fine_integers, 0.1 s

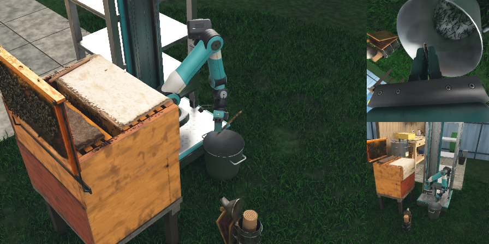R 404 87 261, 30 -40 -87, -53 69 -50, 6. Camera 1630 -1229 1790, -58 51 -63, 68 73 -3
40449,8694,26130,-9246,27339,-7310,624

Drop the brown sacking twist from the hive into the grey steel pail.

40451,8696,24234,-9273,27339,-7312,0
